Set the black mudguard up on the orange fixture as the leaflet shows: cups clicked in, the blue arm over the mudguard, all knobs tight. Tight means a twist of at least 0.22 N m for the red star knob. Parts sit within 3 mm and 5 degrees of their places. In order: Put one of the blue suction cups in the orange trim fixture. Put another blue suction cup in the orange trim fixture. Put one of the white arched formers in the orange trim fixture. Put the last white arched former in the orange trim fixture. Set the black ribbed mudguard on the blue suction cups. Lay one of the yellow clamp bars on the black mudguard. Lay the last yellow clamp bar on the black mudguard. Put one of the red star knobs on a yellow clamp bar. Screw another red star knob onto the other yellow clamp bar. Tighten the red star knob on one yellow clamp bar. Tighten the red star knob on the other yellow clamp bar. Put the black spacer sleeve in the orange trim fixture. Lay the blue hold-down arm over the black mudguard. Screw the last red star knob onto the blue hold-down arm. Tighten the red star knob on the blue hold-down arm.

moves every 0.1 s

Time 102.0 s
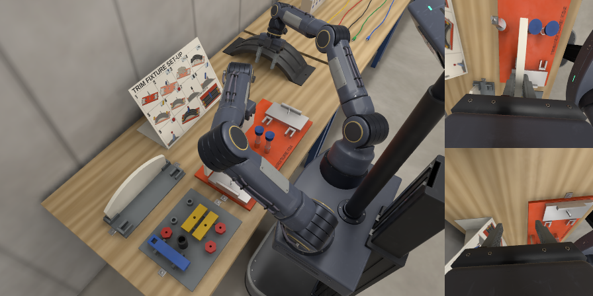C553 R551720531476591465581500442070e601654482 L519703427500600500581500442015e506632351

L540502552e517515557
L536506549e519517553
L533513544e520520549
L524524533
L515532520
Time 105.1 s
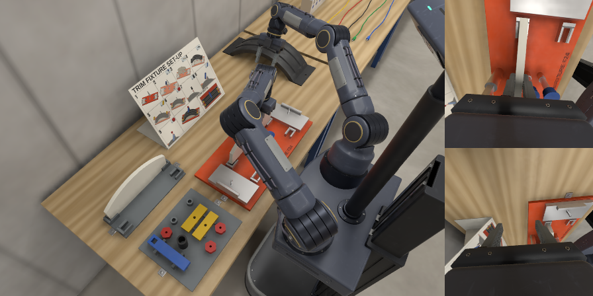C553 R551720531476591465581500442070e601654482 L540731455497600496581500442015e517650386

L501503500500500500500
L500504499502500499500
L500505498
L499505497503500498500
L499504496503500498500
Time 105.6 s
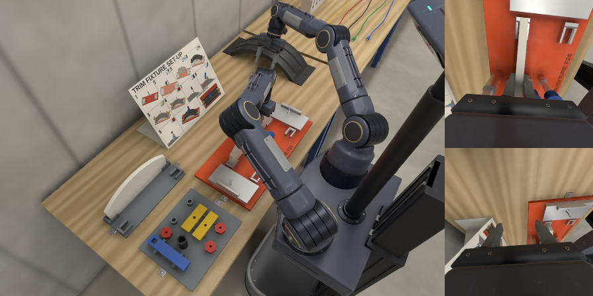C553 R551720531476591465581500442070e601654482 L539734455498600498581500442015e516651385

L499502496
L500500497500500500500e495504498
Le497504500
L500499498
L500500498500500500521
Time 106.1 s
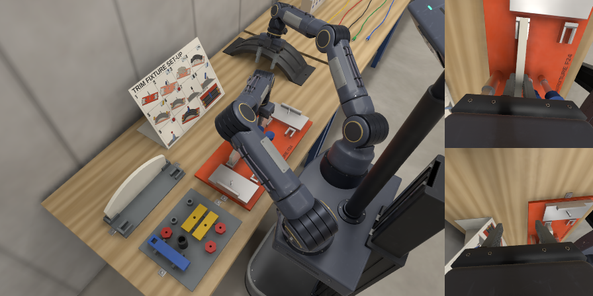C553 R551720531476591465581500442070e601654482 L539735454500600500581500442015e514652384

hold
hold
hold
hold
hold
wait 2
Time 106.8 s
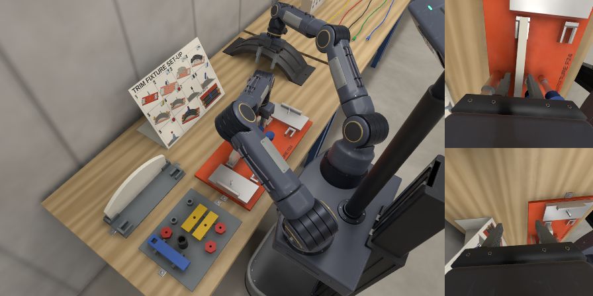C553 R551720531476591465581500442070e601654482 L539735454500600500581500442036e514652384

L500486499
L499472498500500500506
L495462491
L488462481
L478468467
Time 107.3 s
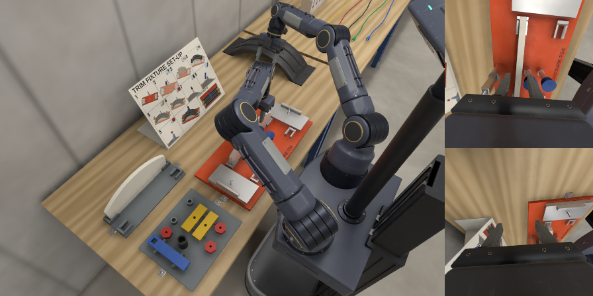C553 R551720531476590465581500442070e601654482 L536721451500600500581500442037e513644378

L469476456e479481455
L461481451e477484450
L455483453e481486449
L449488460e484492456
L443493468e486499464
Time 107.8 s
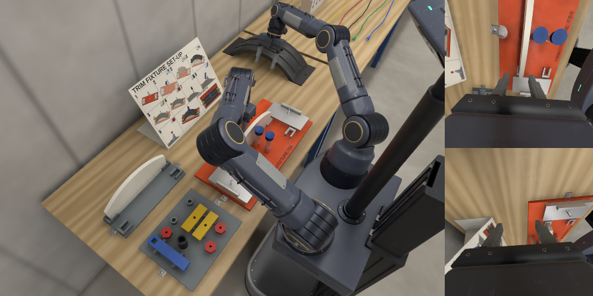C553 R551720531476591465581500442070e601654482 L515711428500600500581500442042e503636352

L439496474e486505471
L437497478
L436498479
L435498479
L436499480
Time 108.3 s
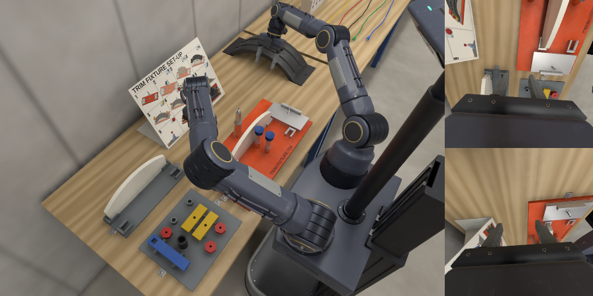C553 R551720531476591465581500442070e601654482 L482710417500600500581500442042e497639341

L435499480
L437499480
L436500478e486523502
L437502477
L442505476
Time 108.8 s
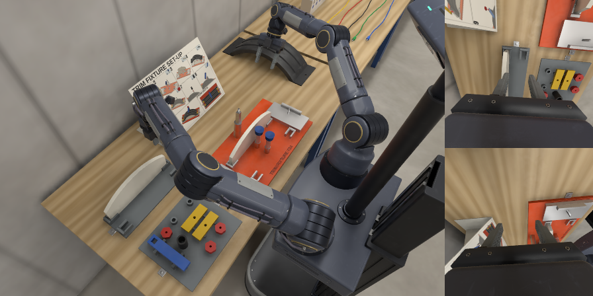C553 R551720531476591465581500442070e601654482 L448710406501600500581499442042e490649340

L451506477
L463506481
L476505487
L487503492
L495501496
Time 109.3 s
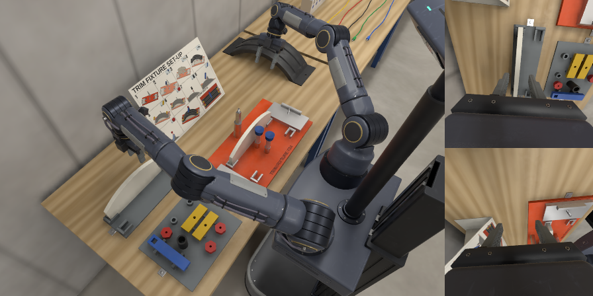C553 R551720531476591465581500442070e601654482 L430713398500600500581500442042e487658344

hold
hold
hold
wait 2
L501499500
hold
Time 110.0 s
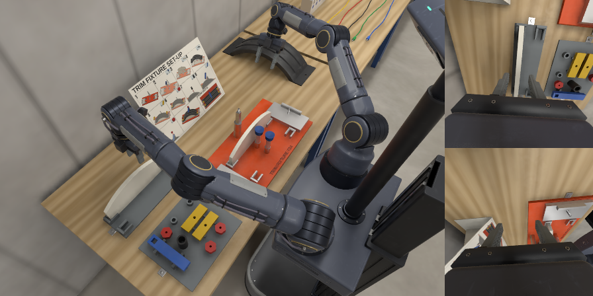C553 R551720531476591465581500442070e601654482 L429713398500600500581500442042e487658344

hold
hold
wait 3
L501514499
L501529499
L500537498
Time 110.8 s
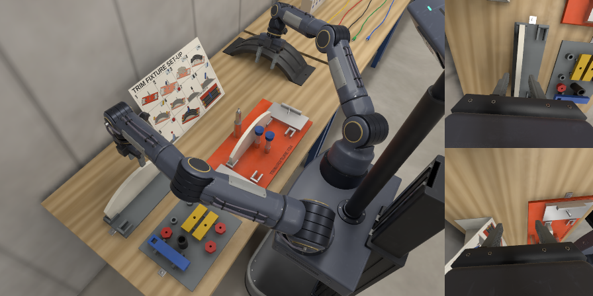C553 R551720531476591465581500442070e601654482 L429721398500600499581500442042e486660344

L501537498
L501531498
L501526498e494516498
L501519499e496513499
L500513499
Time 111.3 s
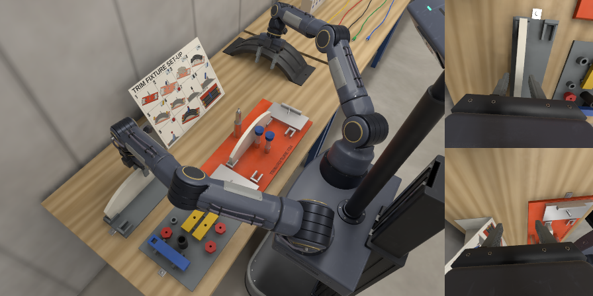C553 R551720531476591465581500442070e601654482 L429736398500600500581500442042e483666342

L501505499
L501501499
hold
L501499499500500500460
L501499499500500500460
L501499499501500500460
hold
L500499499500500500500
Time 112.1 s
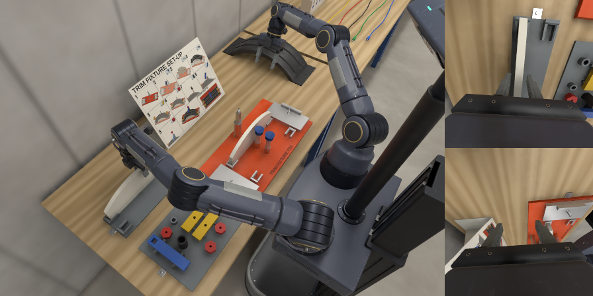C553 R551720531476591465581500442070e601654482 L429737398500600500581500442026e483667341

L500499499500500500474
hold
hold
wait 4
L501488499
L501476499
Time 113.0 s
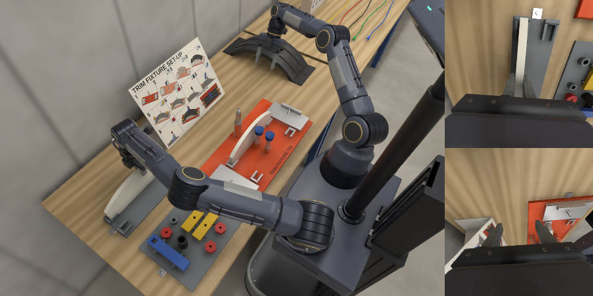C553 R551720531476591465581500442070e601654482 L429736398500600500581500442015e483666341

L503466500
L507464500
L518467500
L531471501
L545473502
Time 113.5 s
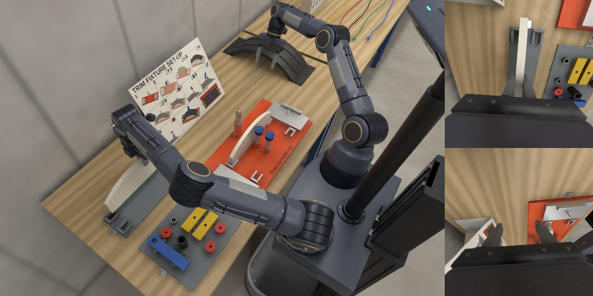C553 R551720531476591465581500442070e601654482 L436720398500600500581500442015e487655338

L554472503e514469481
L560472505e516470483
L561474505e517472487
L563478506
L564483507
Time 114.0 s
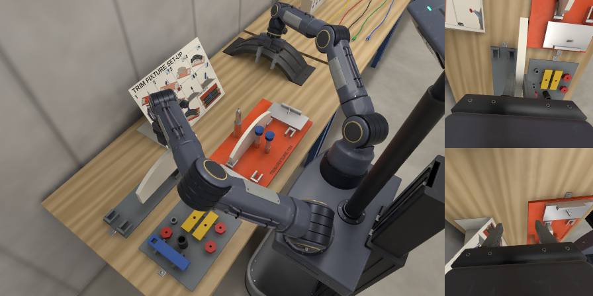C553 R551720531476591465581500442070e601654482 L466707401500600500582500442015e496639328

L565488508
L566492509
L566495510
L566496510
L565497509e510491513
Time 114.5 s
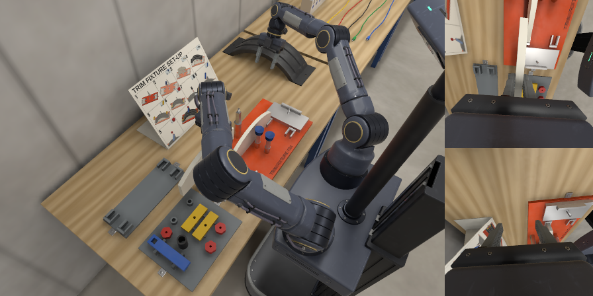C553 R551720531476591465581500442070e601654482 L500704406500600500582500442015e505628329

L564497509e508493516
L564497509
L564497510
L565497513
L563497518
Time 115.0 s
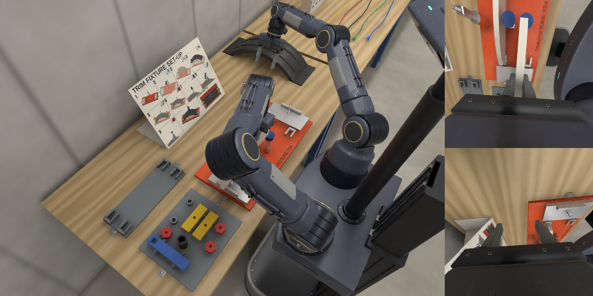C553 R551720531476591465581500442070e601654482 L534703412500600500582500442015e511624340

L557499528
L549502538e512512555
L540508543
L533515542
L524526531
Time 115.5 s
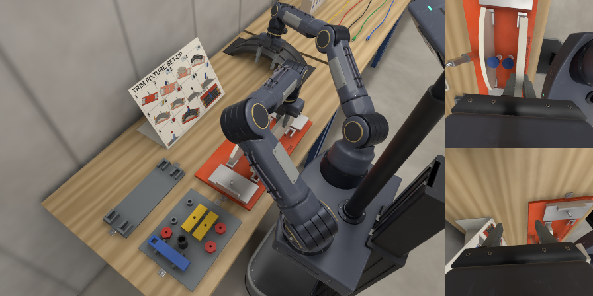C553 R551720531476591465581500442070e601654482 L559707432500600500581500442015e519630366

L514534519
L505535508
L501533502
L499523499
L499514498e497510508
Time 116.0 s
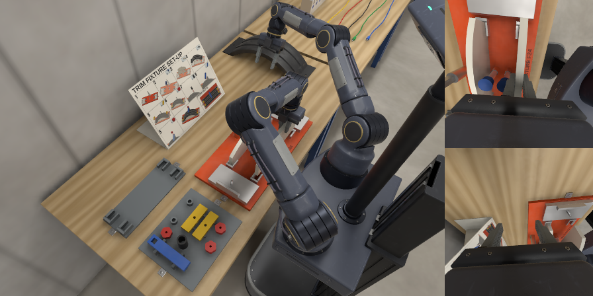C553 R551720531476591465581500442070e601654482 L563724437500600500581500442015e521637377

L499505498
L500501498
hold
hold
L500498499499500501500
hold
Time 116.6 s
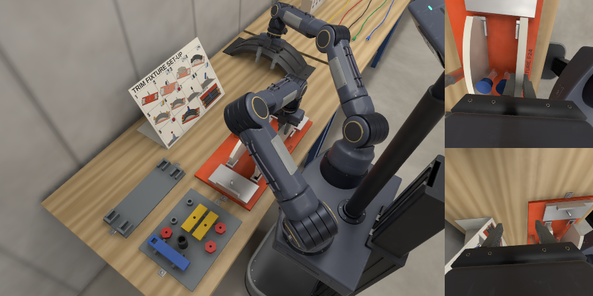C553 R551720531476591465581500442070e601654482 L563726437500600500581500442015e520638378

hold
L500498498
hold
hold
hold
hold
L500498498
hold
hold
L500498498
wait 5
L499501498498500501500
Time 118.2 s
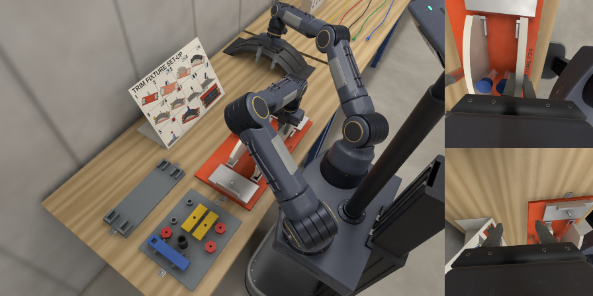C553 R551720531476591465581500442070e601654482 L563726437500600500581500442015e520638378

L499504498497500502500
L500507499497500502500
L501508499498500502500
L501506499
L501504499
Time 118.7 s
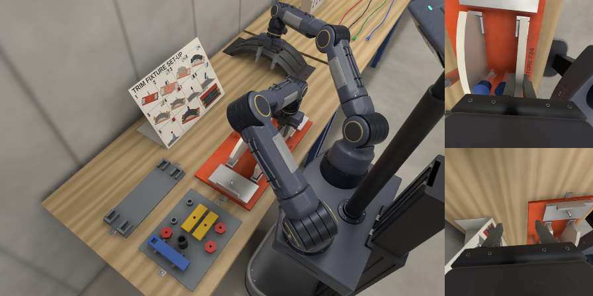C553 R551720531476591465581500442070e601654482 L563730437497600496581500442015e522640381

L502502501
L503500502
L502501502
L501503500
L500504499501500499500
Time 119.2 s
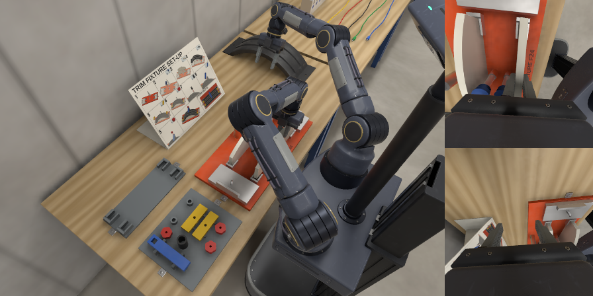C553 R551720531476591465581500442070e601654482 L563732438497600496581500442015e523642383

L500505497502500499500
L499505496503500498500
L499503496503500498500
L499501497
hold
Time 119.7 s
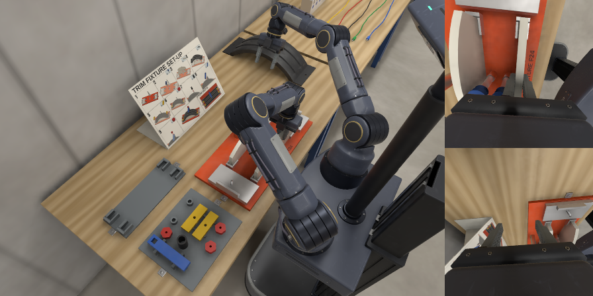C553 R551720531476591465581500442070e601654482 L563735437500600500581500442015e520642381

L500499498
hold
L500500498500500500521
hold
hold
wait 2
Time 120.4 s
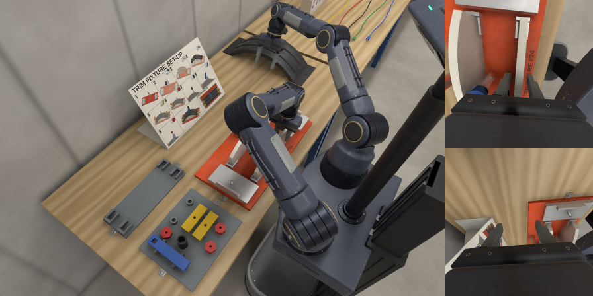C553 R551720531476591465581500442070e601654482 L563735437500600500581500442036e520642381

hold
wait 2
L500486499
L500472499
L500459498
L500455499500500500534
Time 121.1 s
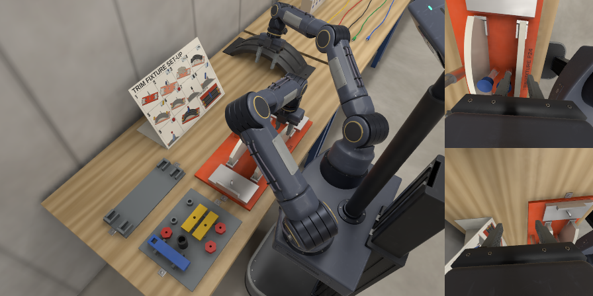C553 R551720531476591465581500442070e601654482 L562722437500600500581500442036e521637378

L495455505501500499500e499490489
L489461513502500498500e496497493
L479475526506500495500e489505496
L471487539511500492500e483513498
L464495547514500491500e479521502
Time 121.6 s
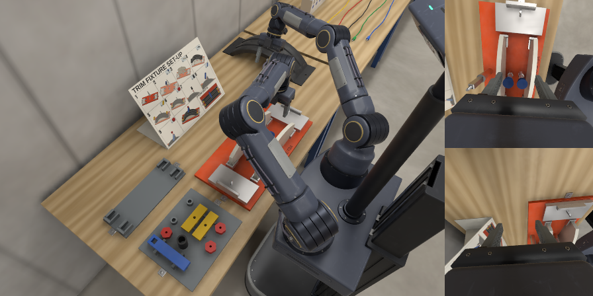C553 R551720531476591465581500442070e601654482 L552708451509599511581499442070e517637373

L461499550515500490500
L461501550516500489500
L462505551516500489500
L462511549511499493500
L463518545506499497500
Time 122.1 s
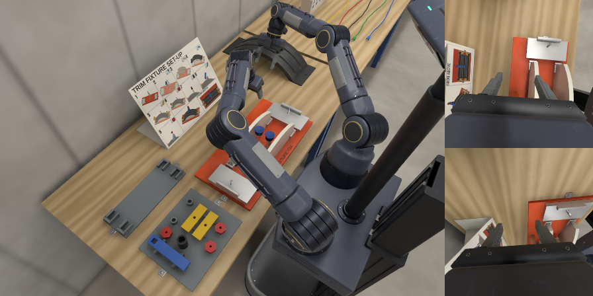C553 R551720531476591465581500442070e601654482 L532711478524591533581499442070e508652379

L469521538
L476521527
L484516517
L491510510
L497505504
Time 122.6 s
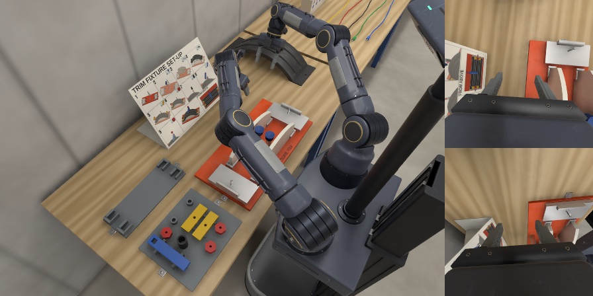C553 R551720531476591465581500442070e601654482 L522720489525591534581500442070e513666390

hold
hold
hold
hold
B502495500
B504485500
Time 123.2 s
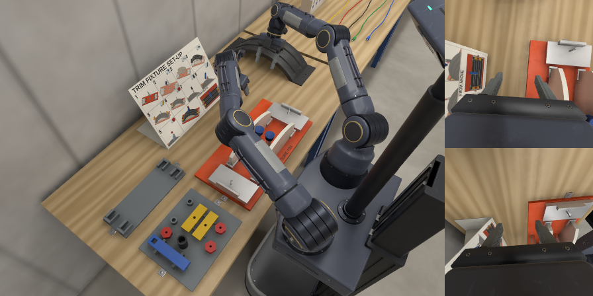C553 R551720531476591465581500442070e601654483 L522720490524591535582500442070e514666391

B507474500
L502500501 B510465500
B513456500
B515447501
B517442501
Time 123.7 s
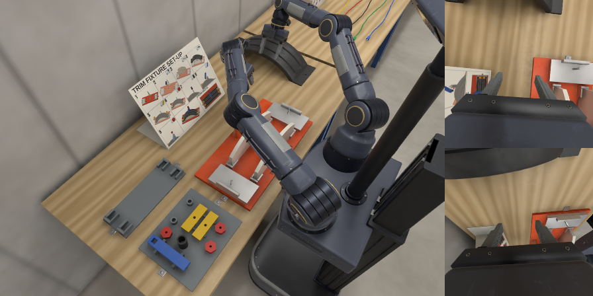C553 R558720551476591465581500442070e608654502 L529720509524591534582500442070e521666411

B518436500
B519435500
B519433501
B518436500
B518438500
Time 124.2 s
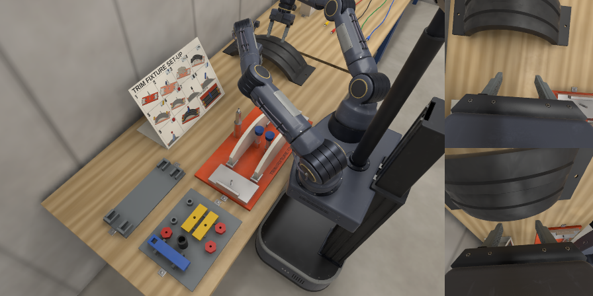C553 R570720585476590465582500442070e620654536 L541720543524591534582500442070e533666444

B517443500
B515449500
B512456500
B509466500
B507475500
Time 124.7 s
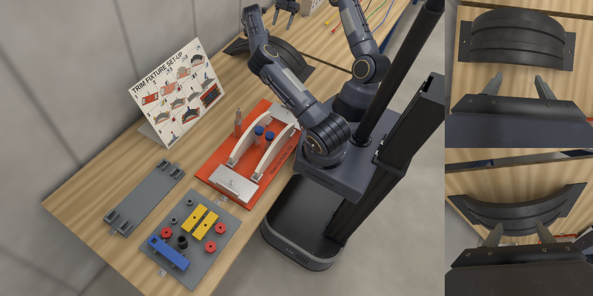C553 R579720610476590465582500442070e629653560 L549720568524591534582500442070e541666469

B504486500
hold
hold
hold
hold
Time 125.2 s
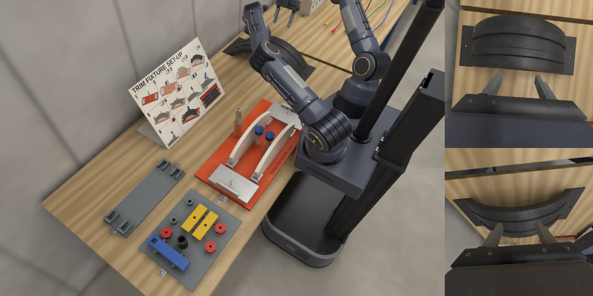C553 R580720612476591465582500442070e630653564 L550720571524591535582500442070e542666472

hold
hold
hold
hold
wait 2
R501510499 L500510498
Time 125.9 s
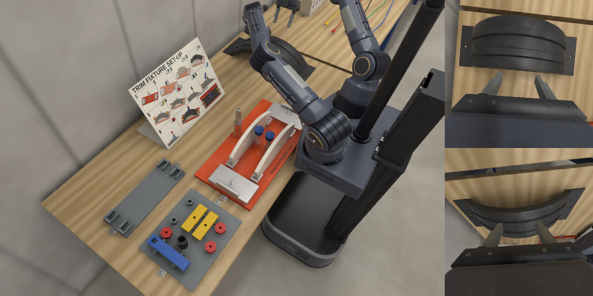C553 R580720613476591465582500442070e630654564 L551720571524591534582500442070e543666472

R501521499 L500521498
R500529500 L500529499
R499530500 L500530499
R500529498 L500529499
R500527497 L501527499
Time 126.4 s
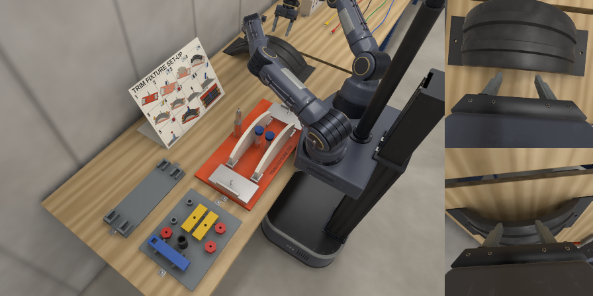C553 R580735613476590465582499442070e629660566 L550734571524591534582500442070e541672473

R500524497 L502524499
R500523497 L501522499
R499518498 L501518499
R499511497 L501511500
R497505494 L503506503
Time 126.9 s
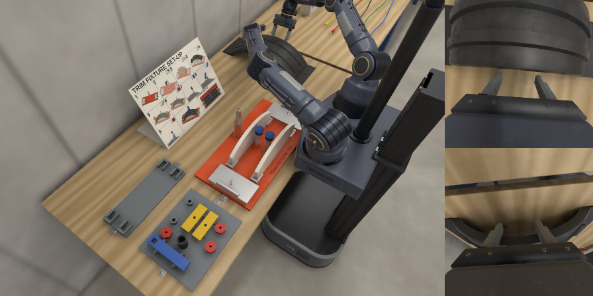C553 R579746613476590465582499442070e629664568 L551745572524591534582500442070e541678474

R495500491 L506501506
R494498490 L507499507
R495498491 L506498505
R496499492 L505499504
R494499490 L506499506
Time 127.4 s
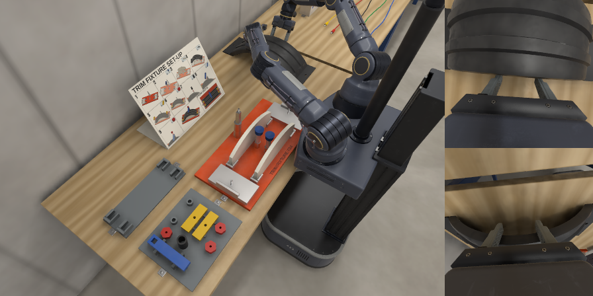C553 R578746610476591466581500442070e628662567 L553746575524591534582500442070e545680477

R493499489 L507499506
R493499489 L508499507
hold
hold
hold
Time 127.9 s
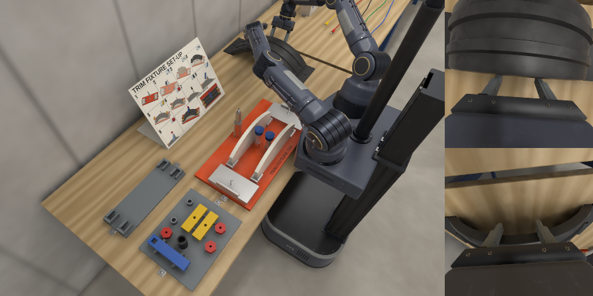C553 R577746609477591467581500442070e628661566 L553745576523591533582500442070e547680479

hold
R495495493 L506495502
R496490493 L505490502501501499500
R496482494 L505481502
R496475494 L505474501
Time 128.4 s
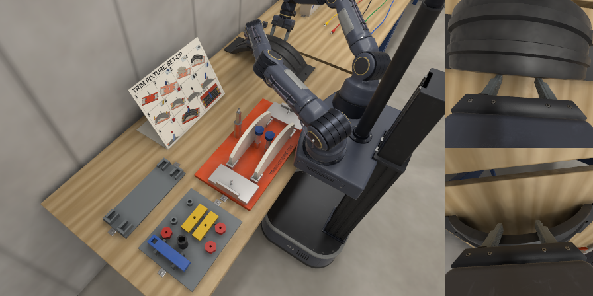C553 R577743609476591466581499442070e629659566 L553743577524591533581500442070e547679479

R496469494 L505468501
R496467494 L505467500
R496471495 L505470501
R496479495 L505479500
R496488495 L505487501
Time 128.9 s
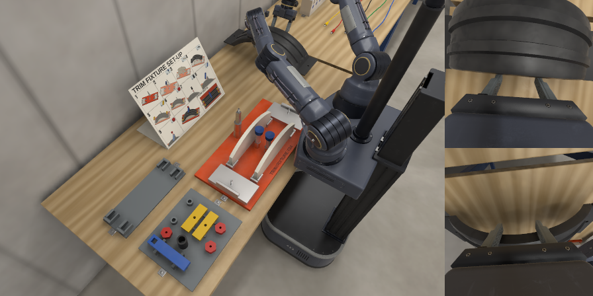C553 R577730608476591466581499442070e630653563 L554730577524591533582500442070e549673479

hold
hold
hold
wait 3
R496486491 L503486496
R495475486 L503475491e493489492
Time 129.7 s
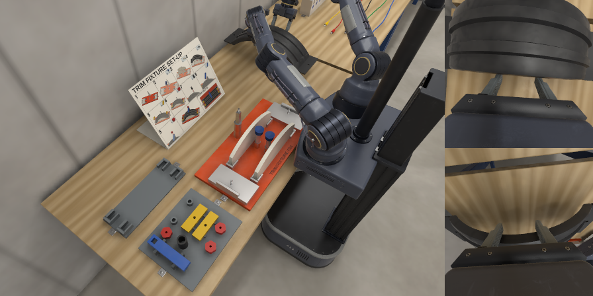C553 R577728608476591466581499442070e630652563 L554727576524591533582500442070e548671478

R495464482 L502464487e491483489
R495460481 L502460486
R495459481 L502459486
R495464482 L503463487
R495470485 L503469490
